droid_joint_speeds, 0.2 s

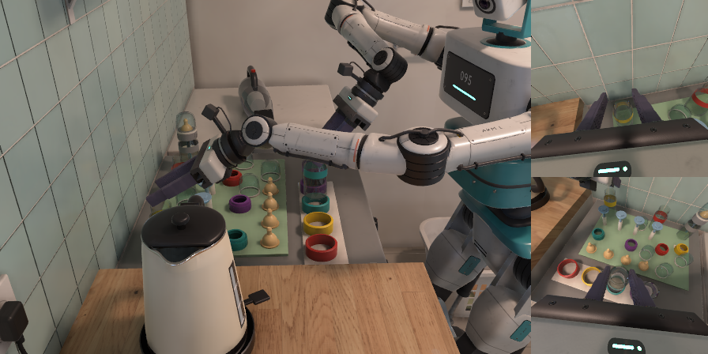R joints 112 22 -101 123 -114 83 103, 473 -40 148, 64 2 -77, 3 -100 0, 43. L joints 84 6 -79 42 -130 39 34, 831 47 148, 83 -21 -52, -25 -97 0, 58. Torso joints 327. Base. Camera 738 1024 679, -12 -87 -47, -99 16 -4

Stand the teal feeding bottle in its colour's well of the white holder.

[-0.15, -0.05, -0.12, 0.03, -0.22, -0.02, 0.13, 0.72, -0.10, -0.01, -0.04, -0.02, -0.10, -0.10, 0.09, 0.54, 0.001, 0.000, 0.000, 0.00]
